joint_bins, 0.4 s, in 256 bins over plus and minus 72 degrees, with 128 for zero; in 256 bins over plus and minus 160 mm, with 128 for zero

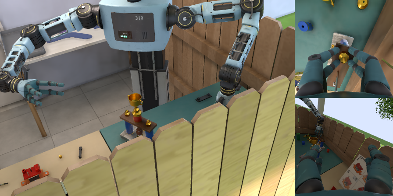R joints 66 64 -73 76 -10 70 153, 541 -226 389, 16 98 -7, 93 -12 35, 112, tips 19 -66 131, 19 66 131, -19 66 131, -19 -66 131. L joints 18 104 -51 120 86 -56 -103, 318 435 155, 0 0 -100, 59 81 0, 20, tips 18 18 131, 19 -18 131, -19 -18 131, -19 18 131. Torso joints 790. Base. Camera 1304 374 1035, -75 -22 -62, -22 97 -8

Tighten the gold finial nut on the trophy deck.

128 128 128 128 128 128 128 255 128 128 128 128 128 128 128 128 128 128 128 128 128 128 128 128 128 128 211 45 128 128 128 128 128 128 128 128 128 128 128 128 128 128 128 128
